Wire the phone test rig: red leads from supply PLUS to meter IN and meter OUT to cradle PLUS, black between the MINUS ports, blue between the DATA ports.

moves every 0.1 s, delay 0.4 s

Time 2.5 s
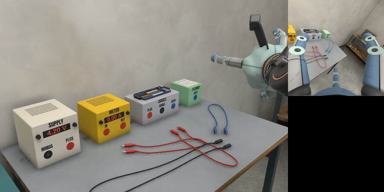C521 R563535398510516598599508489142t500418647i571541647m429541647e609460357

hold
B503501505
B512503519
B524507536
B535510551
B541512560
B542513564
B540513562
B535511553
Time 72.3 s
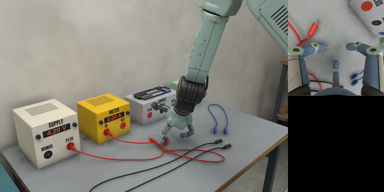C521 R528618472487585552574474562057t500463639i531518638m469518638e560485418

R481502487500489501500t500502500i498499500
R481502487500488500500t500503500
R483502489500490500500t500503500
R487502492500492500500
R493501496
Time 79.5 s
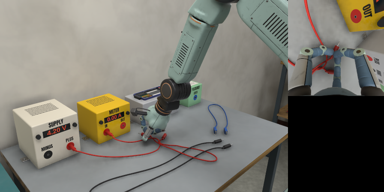C521 R504623474465585539536473589002t500485633i503499629m495508633e554492422

hold
Ri495499498m507491493
R500500501500503500500t500505500i498501504m503494500
R501500502500507500500
R501501502500511500500t500506499m504493499
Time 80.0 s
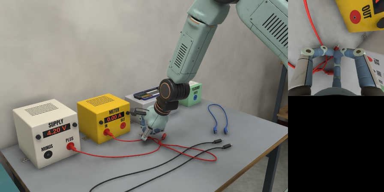C521 R504623474465585540537474589000t500487633i503500629m495507633e554492422

R501501502500515500500t500508498i497500501m506493497
R500501503500517500500t500508497m506493496
R501500502500513500500t500509497
R501501501t500506495i495499497m507492493
Rt500508494i492497495m510490491
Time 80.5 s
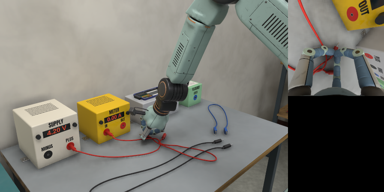C521 R504623475469585543545474585000t500488635i503500633m494507636e553493421

R500500500t500508493i491496493m511490490
R500500501500504501500
R502503505502522506500t500504495i497500496m505494493
R504506509504539509500t500495497i508506498m495500495
R503505507501533501500t500489499i515510500m488504496
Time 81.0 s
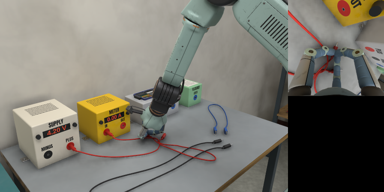C521 R505623475477585548559474576000t500490636i503501634m494507637e551493420

R500504503496517493500t500488500i515510501m488504497
R499503501496506494500t500488503m490504500
R500502500t500489504
R500498501
R500494500t500500501m499500500
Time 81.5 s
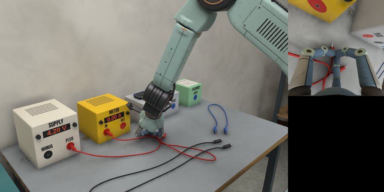C521 R506624478496583555587476544011t500486630i511506632m489508632e545498418

R500491500t500503499
R500490500500499500500
R501492499500493500500t500502499
R502495497500486500500
R504495496500480500500
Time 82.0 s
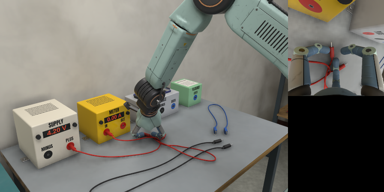C521 R506623478500585553587474542030t500475633i519511632m481511633e545498418

R504495495499477500500
R504495494499476499500
R504495494499477498500
R504496495499479498500
R503497497500484499500
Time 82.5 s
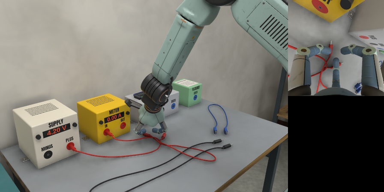C521 R507619477488585552575473561028t500478632i519511632m481511633e551491417

R502498499500490501500
R501500499500495502500
hold
hold
hold
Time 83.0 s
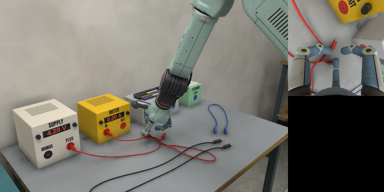C521 R508617474473586544549473583028t500478632i519511632m481511633e557487418

R494503505
R489506511500499500500
R487508514
R489508513
R493510507500499501500
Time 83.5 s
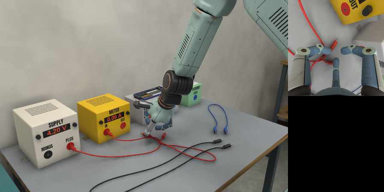C521 R508617474469585543545474585028t500478632i519511632m481511633e557488419

R497511502
R499510501
R500508501
R501504504
R502501507
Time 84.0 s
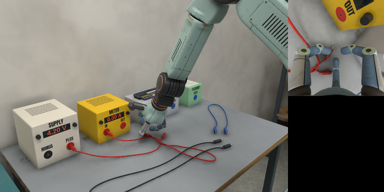C521 R503621480468585542544474586028t500478632i519511632m481511633e554493423

R503500508
R504500507
R504500506
R504500505
R502500503
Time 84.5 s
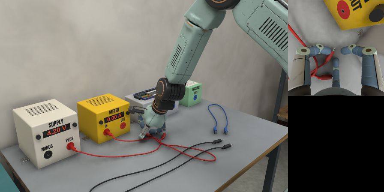C521 R503625481468585542544474586028t500478632i519511632m481511633e553496425

R501499501
R500495498
R499491495
R501490492500501500500
R505492489500502499500
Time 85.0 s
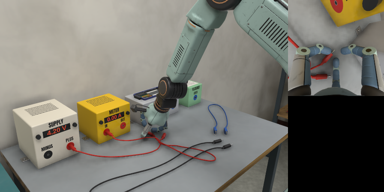C521 R505624484468585542544474586028t500478632i519511632m481511633e555496426

R508492485500502499500
R509491484500502500500
R509491485500503500500
R507493488
R504496493500501500500
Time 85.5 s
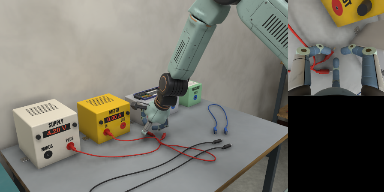C521 R506620480469585543546474585028t500478632i519511632m481511633e556491422

hold
R500501500
hold
hold
hold
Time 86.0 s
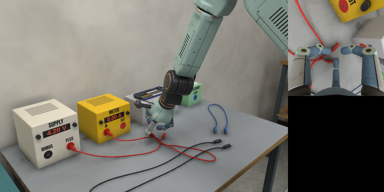C521 R510616474470585544548474583028t500478632i519511632m481511633e558487419

R497504507
R494509513500499500500
R493512516500498500500
R494511515
R496509509500499500500
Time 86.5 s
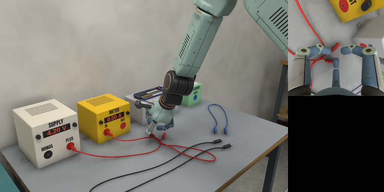C521 R510617475471585544548474583028t500478632i519511632m481511633e558487419

R499509503
R500508500
R500507500
R500504499500495500500
R501501498500490500500
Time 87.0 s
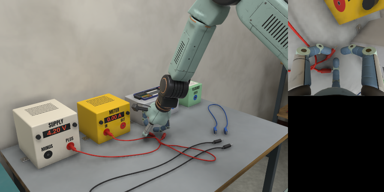C521 R507623481470585543546474585028t500478632i519511632m481511633e555493424

R502500498501488500500
R501500498502486499500
R501501497501486499500
R501502497500488500500
R501503499499493500500t500500501
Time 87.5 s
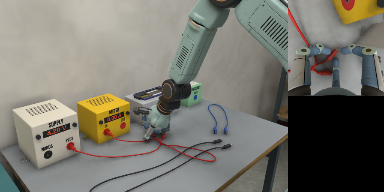C521 R507625481466585540538473589028t500478632i519511632m481511633e555495426

R501504500499497500500
R501504500499498500500
Rt500499501
Rt500498501
Rm499499501
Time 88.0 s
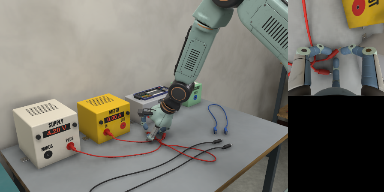C521 R507625479459585533521473594027t500479632i519511632m481511632e558495428

Rt500504501i496498500m503497501
R501502500
Ri496498500m503497500
Rt500504500i496497500m504497500
R499503502t500504500i496497500m504497500
Rt500504500i496497500m504497500
